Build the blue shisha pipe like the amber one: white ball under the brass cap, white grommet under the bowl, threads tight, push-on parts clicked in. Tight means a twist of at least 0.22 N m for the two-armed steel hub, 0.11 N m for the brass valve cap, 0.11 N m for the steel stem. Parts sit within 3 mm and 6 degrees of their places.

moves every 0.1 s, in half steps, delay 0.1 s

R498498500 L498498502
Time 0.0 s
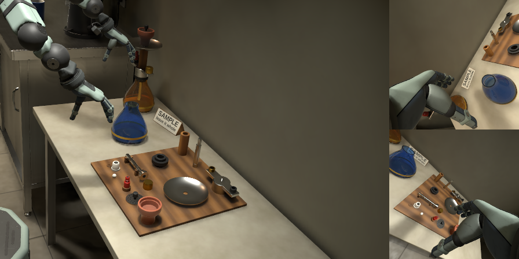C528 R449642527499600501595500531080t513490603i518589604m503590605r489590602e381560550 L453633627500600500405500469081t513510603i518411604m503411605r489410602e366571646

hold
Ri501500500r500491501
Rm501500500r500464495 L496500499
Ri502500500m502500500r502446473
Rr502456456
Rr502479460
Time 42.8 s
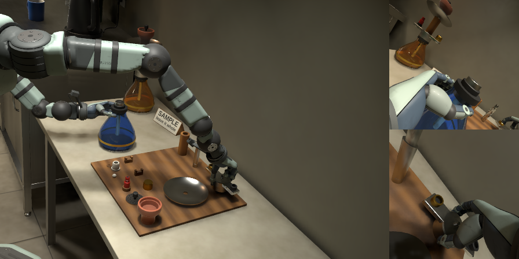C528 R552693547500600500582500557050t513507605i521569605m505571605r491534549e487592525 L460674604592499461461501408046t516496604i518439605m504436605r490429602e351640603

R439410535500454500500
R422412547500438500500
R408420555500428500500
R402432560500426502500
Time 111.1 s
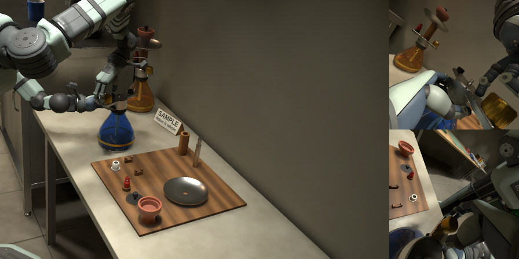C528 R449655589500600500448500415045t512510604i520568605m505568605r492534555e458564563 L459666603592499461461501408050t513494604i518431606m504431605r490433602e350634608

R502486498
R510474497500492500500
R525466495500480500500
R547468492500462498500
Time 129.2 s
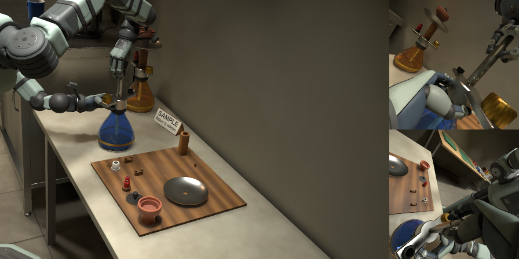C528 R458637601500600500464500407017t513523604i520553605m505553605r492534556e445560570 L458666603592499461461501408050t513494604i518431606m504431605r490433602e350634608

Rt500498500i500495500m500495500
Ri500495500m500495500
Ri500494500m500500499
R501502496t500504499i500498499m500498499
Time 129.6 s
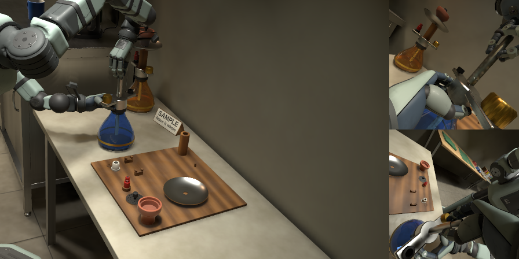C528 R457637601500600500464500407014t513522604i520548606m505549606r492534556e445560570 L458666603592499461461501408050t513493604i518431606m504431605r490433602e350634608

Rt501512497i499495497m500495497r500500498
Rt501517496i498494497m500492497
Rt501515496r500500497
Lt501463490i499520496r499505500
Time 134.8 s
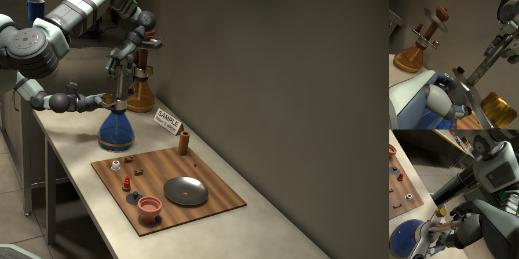C528 R457638601500600500428500430044t512509604i520567605m505566605r492534554e447563570 L458666603592499461461501408050t513493604i518431605m504431605r490433602e350634608

R498500498500490500500
R498500498500470500500
R498498498500444498500
R500498500500418498500
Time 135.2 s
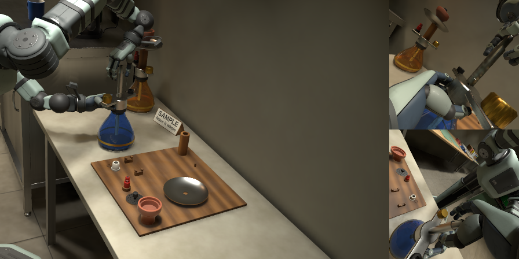C528 R458638601500600500440500420044t512511604i520568605m505567605r492534555e444562571 L458666603592499461461501408050t513493604i518431605m504431605r490433602e350634608

R502498500500400500500
R502498498500394500500
R502498498500394498500
R502498500500396498500
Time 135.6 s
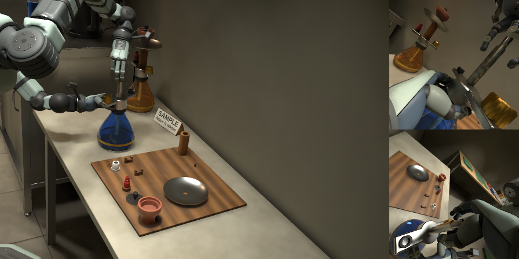C528 R458638601500600500510500400044t512511604i520568605m505567605r492534555e427556574 L458666603592499461461501408050t513493604i518431605m504431605r490433602e350634608

R502498502500398500500
R500500502500398500500e472458468
R500500500500396500500e503456462
R502498500500394500500
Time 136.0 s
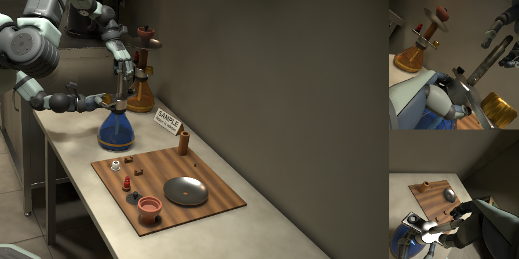C528 R458638601500600500577500436044t512511604i520568605m505567605r492534555e416547568 L458666603592499461461501408050t513493604i518431605m504431605r490433602e350634608

R502498502500394498500
R499500504500396498500
R498500504500396500500
R500500502500396500500
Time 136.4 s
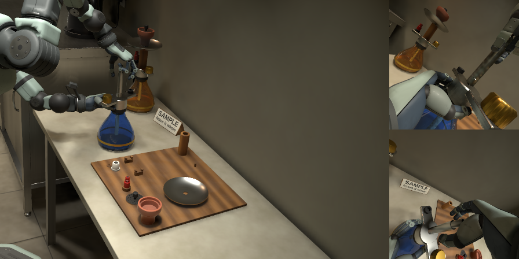C528 R458638602500600499599500510044t512511604i520568605m505567605r492534555e416538559 L458666603592499461461501408050t513493604i518431605m504431605r490433602e350634608

R500500502500396500500e574474443
R498500502500398500500
R498500500500400500500e594492439
R498500500500400500500e579502449
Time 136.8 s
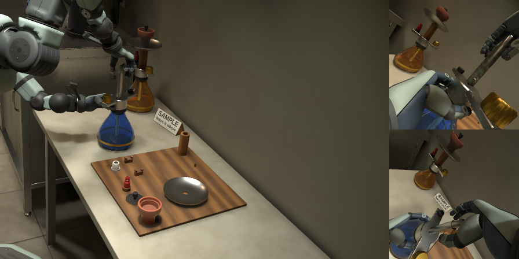C528 R458638602500600500557500582044t512511604i520568605m505567605r492534555e435531543 L458666603592499461461501408050t513493604i518431605m504431605r490433602e350634608

R496500499500398500500
R494500499500396500500
R496500498500394500500
R496500498500394500500
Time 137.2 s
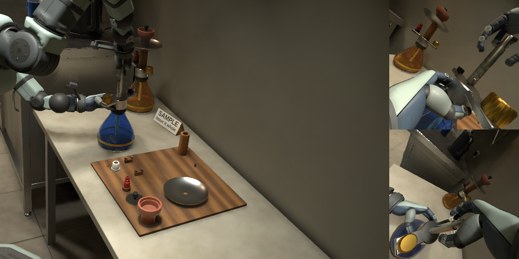C528 R457638602500600500494500600044t512511604i520568605m505567605r492534555e449534535 L458666603592499461461501408050t513493604i518431605m504431605r490433602e350634608

R496500498500394500500
R499500496500394500500
R499498496500394500500t500503500i500498500m500498500
R497498496500394500500t500505500i500495500m500495500
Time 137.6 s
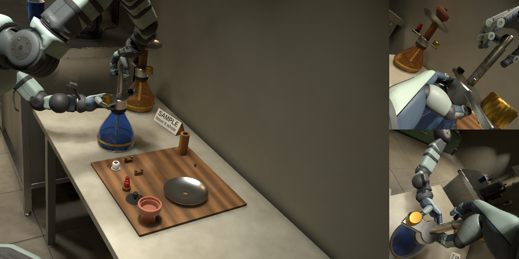C528 R457638602500600500424500565044t512511604i520568605m505567605r492534555e459543537 L458666603592499461461501408050t513493604i518431605m504431605r490433602e350634608

R497500496500396500500t500505500i500495500
R499500496498394500500t500505500i500495500m500495500
R499498496498396500500t500504500i500496500m500496500
R499498496498396500500t500501500i500499500m500499500
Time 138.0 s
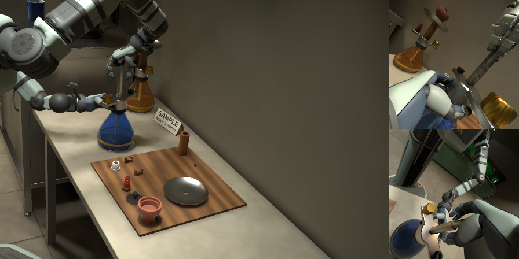C528 R457638601500600500400500492033t513516604i520562605m505562605r492534555e460552550 L458666603592499461461501408050t513493604i518431605m504431605r490433602e350634608

R501498496500396500500t500505499i500497499m500497499
R501500496500396500500t500501500i500499500m500499500
R500500498498402498500t500504500i500496500m500497500
R500498498498420498500m500496501
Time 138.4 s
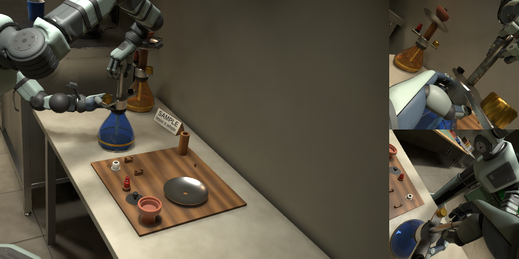C528 R458638601499600500435500424027t513519604i520559605m505559605r492534555e454559563 L458666603592499461461501408050t513493604i518431605m504431605r490433602e350634608

R500498498500448500500t500504500i500495500m500496500
R500498498500474500500t500504500i500495500m500495500
Ri500495500m500495500
Rt500499500i500495500m500495500
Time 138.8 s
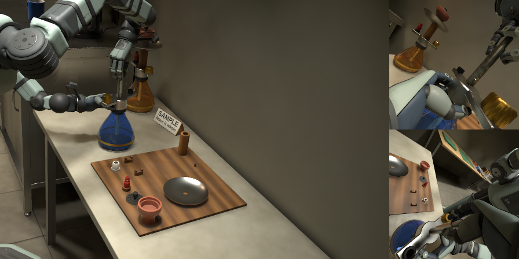C528 R458638601500600500465500407019t513523604i520554605m505554605r492534555e445560570 L458666603592499461461501408050t513493604i518431605m504431605r490433602e350634608

Ri500495500m500495500
Ri500495500m500495500
Ri500495500m500495500
Ri500495500m501500500
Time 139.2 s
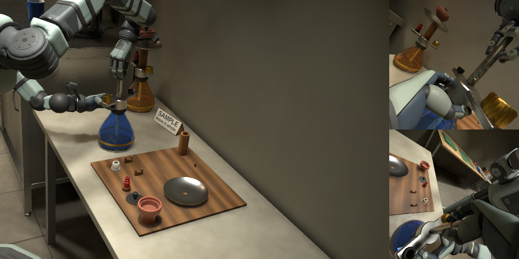C528 R458638601500600500464500407014t513521604i520548605m505549606r492534555e445560570 L458666603592499461461501408050t513493604i518431605m504431605r490433602e350634608

Ri500495500
R498500500500506500500t500507499i499497499m500495498
R498500500500526500500t501515496i498495497m499491496r500500498
R498502498500552500500t501513497m499492497
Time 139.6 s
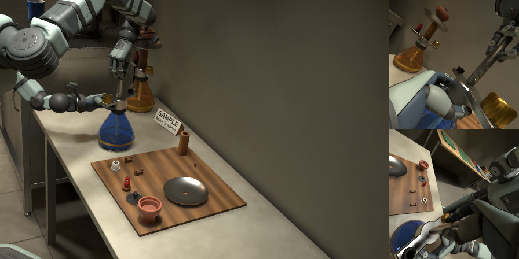C528 R458638601500600500460500408011t513523604i520545606m506549606r492534555e445560570 L458666603592499461461501408050t513493604i518431605m504431605r490433602e350634608

R496502498502578500500t501514496i499494497m499492496r500500497
R496500499502596500500t501514496m500491496
R496500499500604500500t501515496r500500498
R496500501500604500500t501513496r500500498
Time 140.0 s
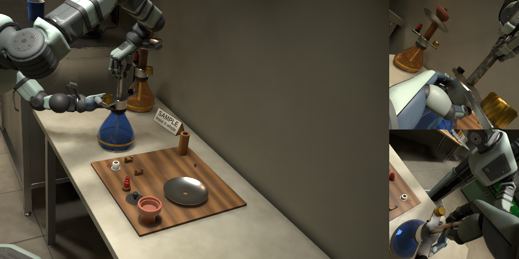C528 R457638601500600500410500457010t512524604i520544605m506548606r492534552e457556558 L458666603592499461461501408050t513493604i518431605m504431605r490433602e350634608

R496502501500606500500r500500498
R498502502502604500500t502514496r500500498
R498502502502604500500t502515496r500500498
R498502502500604500500t502517495i498493497m498489495r500501498e500460439
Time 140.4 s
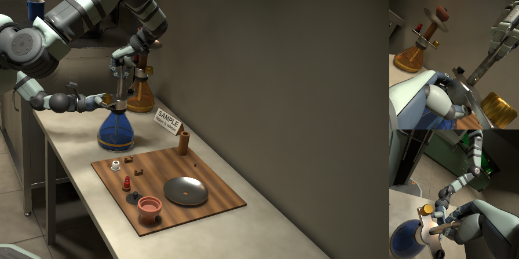C528 R457638601500600500403500524010t512524604i520544605m506548606r492534550e460550548 L458666603592499461461501408050t513493604i518431605m504431605r490433602e350634608

R499502504500606500500t503520494m498488494
R500502502500604500500t503520493i497492497r500501499
R502502502500604500500r500501499
R501502504500606498500t502518494
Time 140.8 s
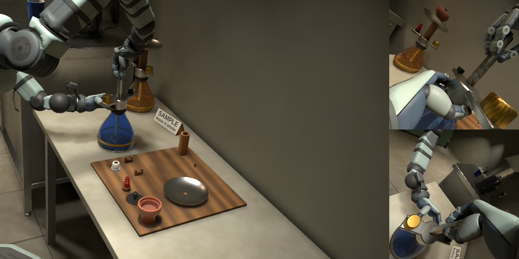C528 R457638602499600500449500586008t513525604i520545605m504548605r492535548e458541536 L458666603592499461461501408050t513493604i518431605m504431605r490433602e350634608

R502500502500604498500
R504500501500604498500
R504502501500604500500e413476548
R504502501500600500500t500518494i498490496e433490548
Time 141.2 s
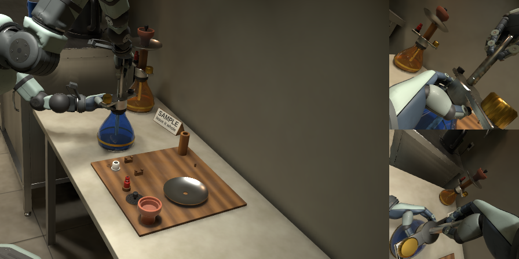C528 R457638602499600500524500597008t514525604i519545605m504548605r492536547e446533536 L458666603592499461461501408050t513493604i518431605m504431605r490433602e350634608

R504500501498602498500e432500558
R504500499498600498500
R504498497500602498500t498518494
R502498496502606500500
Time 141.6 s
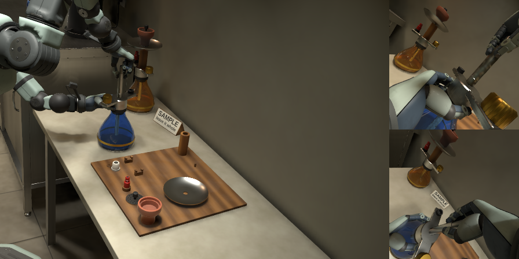C528 R458638603500600499584501555009t514525604i519545605m504548605r492536547e430532548 L459666603592499461461501408050t513494604i518431605m504431605r490433602e350634608

R503498494502608500500
R503498494500606500500
R501498494500606500500
R499498494500606500500t499519493i499492496
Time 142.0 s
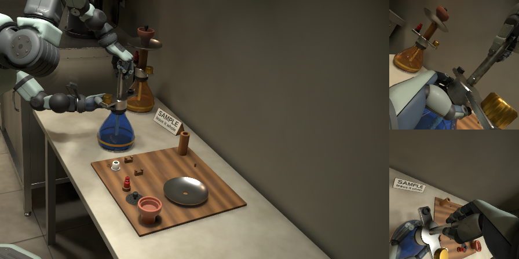C528 R459638602500600500598500478009t513525604i519544605m504548605r492536547e419539560 L459666603592499461461501408050t513494604i518431605m504431605r490433602e350634608

R499498494500606500500
R497498494500604500500
R495498493500606500500
R495498493500604502500
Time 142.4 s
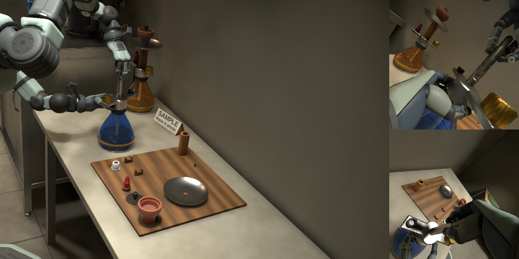C528 R459638601501600500553500415008t512525604i520544605m504548606r492536547e422550570 L459666603592499461461501408050t513494604i519431605m504431605r490433602e350634608

R493498495502604502500t498512496i499496498m501490495r500501499
R492500497502604502500t498514495i499495498e544542516
R492500497500604502500t499517494i499494497m501489494
R494500497500600502500t499514496i499495498m500491496e572522487
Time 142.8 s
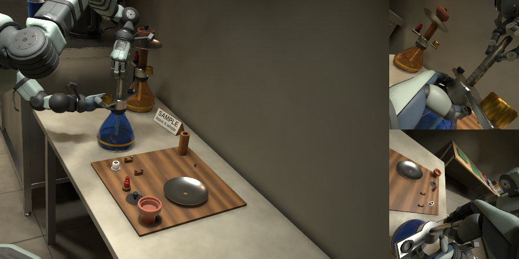C528 R458638601500600500476500403009t511525604i520544605m505549606r492537547e430560576 L458666603592499461461501408050t513494604i519431605m504431605r490433602e350634608

R494500499500582502500t500505499i499499500m499497499e578508474
R494500499500560502500t501500500i499501500m499500500e566504472
R494500499500532500500t501499500i500501500
Ri500501500m500501500
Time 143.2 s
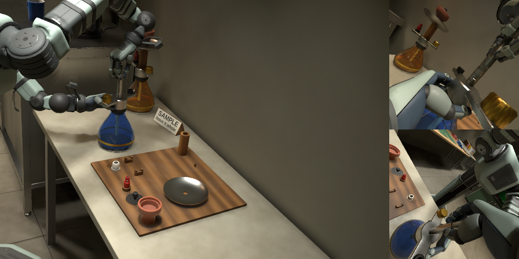C528 R458638601500600500429499430012t511523604i520546605m505550606r492537546e446563571 L458666603592499461461501408050t514494604i519431605m504431605r490433602e350634608

Rt501500500i500501500
Rt500498500i500503500m499503500
R498498498t500494500i500510500m499508500r500499503
Rt500490499i500517499m500511499r500497505
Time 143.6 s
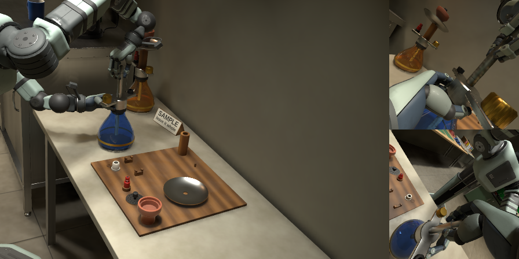C528 R457638601500600500428500431016t512521604i520548605m504552606r492537546e447563570 L458666603592499461461501408050t514494604i519431605m504431605r490433602e350634608

Rt501489500i500516500m501512499r500498506
Rt501491500i500513500m501511499r500498505
Rt500496501i500506501r500500504
Rr500500503
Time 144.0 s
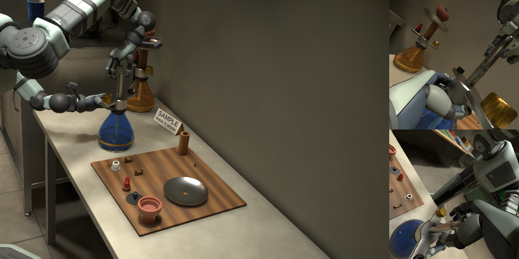C528 R457638601500600500428500431043t513510604i520566605m505566605r492534553e447563570 L458666603592499461461501408050t513494604i519431605m504431605r490433602e350634608

Rt500502500
R498500498500484500500
R500500498500462500500
R498500500500436500500
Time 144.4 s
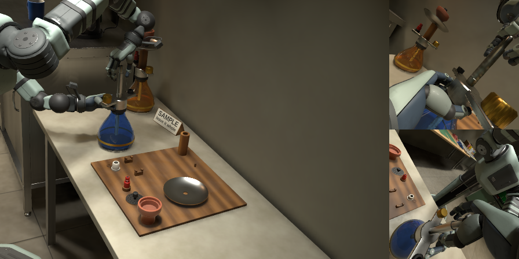C528 R458638601500600500438500422044t513511604i520567606m505568605r492534555e443562572 L458666603592499461461501408050t514494604i519431605m504431605r490433602e350634608

R500500500500412498500
R500498498500400498500
R502498498500396500500
R502498500500398500500
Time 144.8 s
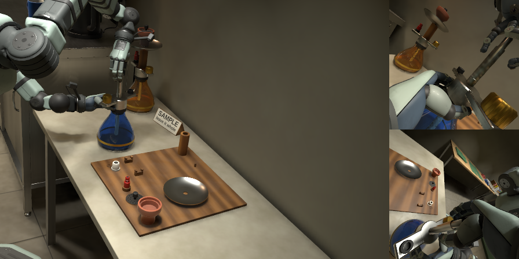C528 R458638601500600500494500400043t513511604i520567606m505568605r492534555e430558574 L458666603592499461461501408050t513494604i518431605m504431605r490433602e350634608

R502498500500396498500
R502498500500398498500
R502500502500398500500e474460468
R500500502500398500500e499460464
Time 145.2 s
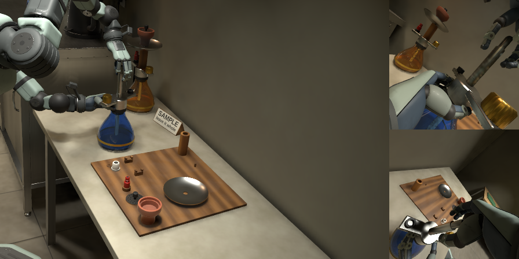C528 R458638601500600500566500425043t513511604i520567606m505568605r492534555e417549570 L458666603592499461461501408050t513493604i518431605m504431605r490433602e350634608

R502500502500398500500e513458457
R502498502500396500500
R499498504500396500500
R498500502500398498500
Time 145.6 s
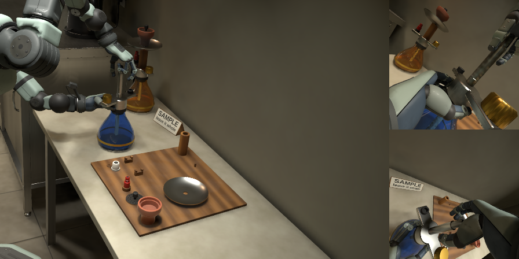C528 R458638602499600499600501493043t513511604i520567606m505568605r492534555e418539561 L458666603592499461461501408050t513493604i518431605m504431605r490433602e350634608

R498500502502398500500
R498500502502398500500
R498500502500398500500
R498502500500400500500
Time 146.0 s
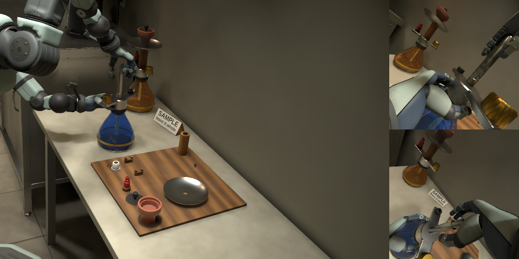C528 R458638602500600500577500564043t513511604i520567606m505568605r492534555e426533550 L458666603592499461461501408050t513493604i518431605m504431605r490433602e350634608

R498502500500400500500e585504446
R498500498500400500500
R496498499500396498500
R496500499500394500500
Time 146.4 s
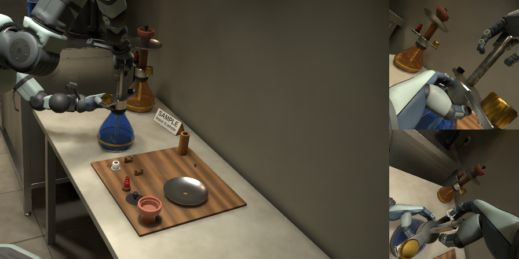C528 R457638602499600500513500599043t513511604i520567606m505568605r492534555e445533537 L458666603592499461461501408050t513494604i518431605m504431605r490433602e350634608

R496500498500396500500
R496498498500396500500t500503500i500496500m500497500
R496498498500394498500t500505500i500495500m500495500
R497500496500396500500i500495499
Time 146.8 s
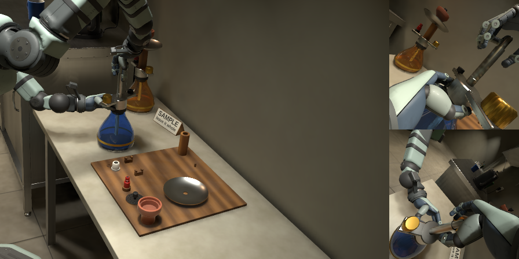C528 R457638602500600500439500580041t513512604i520566606m505567605r492534555e458541535 L458666603592499461461501408050t514494604i519431605m504431605r490433602e350634608

R497500496500396500500t500504500i500495499m500496500
R499500496500396500500t500504500i500496500m500496500
R499500496498396500500t500502500i500499500m500499500
R499498496498396500500t500509499i499496500m500496500r500500499
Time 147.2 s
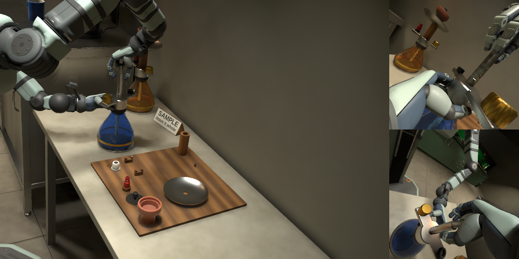C528 R457638602500600501401500514030t513517604i520560605m505561605r492534555e461549546 L458666603592499461461501408050t514494604i519431605m504431605r490433602e350634608

R499498496500396500500t500501500i500499500m500498500r500499500
R501498496500408500500t500503500i500496500m500496500
R501500496498430500500t500503500i500496500m500496500r500500501
R498500498498458500500m500496500
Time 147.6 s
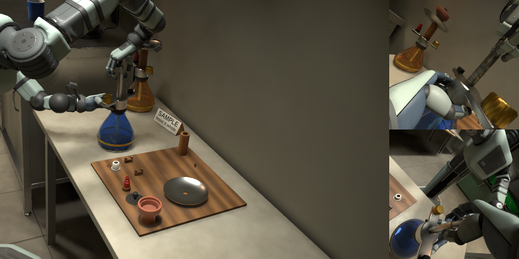C528 R457638601500600501416500445024t513521604i520557605m505558605r492533555e457557559 L458666603592499461461501408050t514494604i519431605m504431605r490433602e350634608

R498498498500482500500t500504500i500496500m500496500
Rt500498500i500496500m500496500
Ri500496500m500496500
R498500498i500496500m500496500
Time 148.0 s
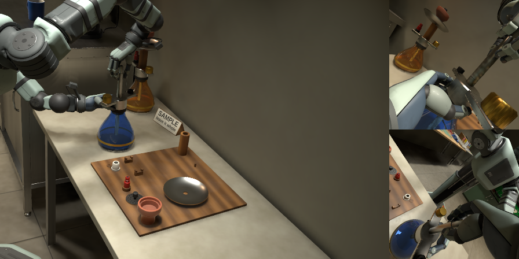C528 R457638601499600500425500434018t513522605i520552605m505553605r492534556e454558562 L458666603592499461461501408050t513493604i519431605m504431605r490433602e350634608

Ri500496500m500496500
Ri500496500m500496500
Ri500495500m500496500
Ri500495500m501500500
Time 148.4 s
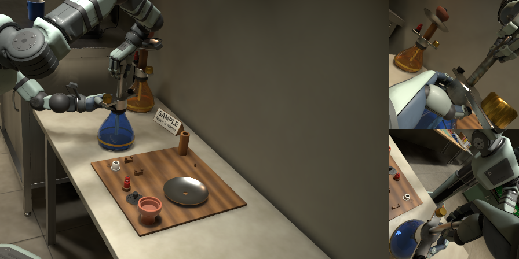C528 R457638601499600500424500435015t513521604i520547605m505549605r492534556e454558562 L458666603592499461461501408050t514494604i519431605m504431605r490433602e350634608

Ri500495500m500501500
Rt500508499i499498499m500497499r500500499
R498500500500512500500t501515497i498495497m499493497r500500497
R498500500500534500500t501513497
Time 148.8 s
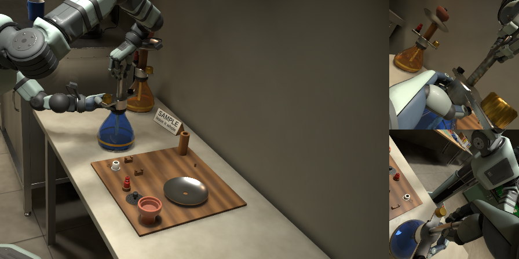C528 R457638601500600500424500435012t513522604i520545606m505549605r492534555e454558562 L458666603592499461461501408050t514494604i519431605m504431605r490433602e350634608

R498500500500562500500t501513497i499494497m500493497
R496500501500590500500t501513496m500492496r500500498
R496500501500606500500r500500498
R496500501500610500500r500500498
